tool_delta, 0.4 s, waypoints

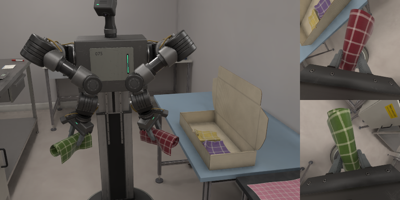R -330 600 1172, -37 90 23, -73 -44 52, 45. L 23 600 1221, 29 90 33, -52 44 -73, 45. Base. Camera 776, 0 34 94, 100 1 0

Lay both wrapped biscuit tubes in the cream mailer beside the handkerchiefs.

R500500500500500500496 L500500499500500500495 B503500500
